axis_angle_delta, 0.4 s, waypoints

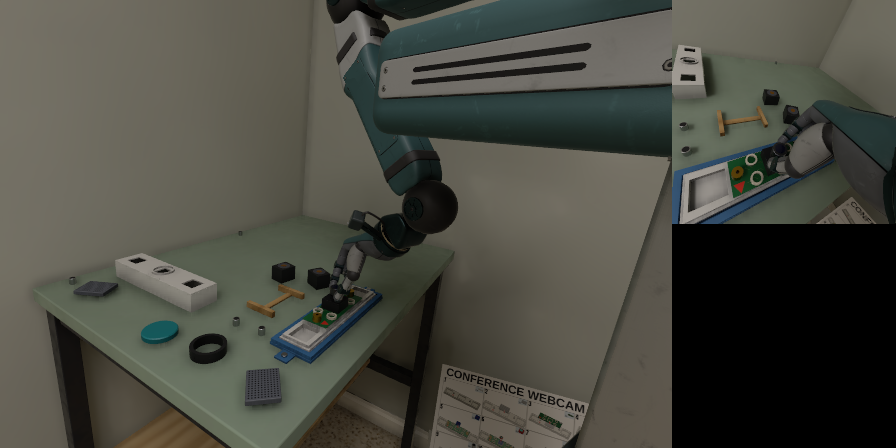R 349 58 859, 16 36 -92, 93 -37 2, 13, tips 14 26 125, 15 65 125, 6 44 69. Base. Camera -107 387 1133, 79 -55 -26, -55 -83 8

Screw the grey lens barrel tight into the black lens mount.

position: 0.0 0.3 0.1; rotation: -0.61 0.01 0.79 52.4; gripper: 1.6; thumb: 0.1 0.0 0.0; index: 0.0 0.2 0.0; middle: 0.0 0.0 0.2
base: 0.0 0.0 0.0
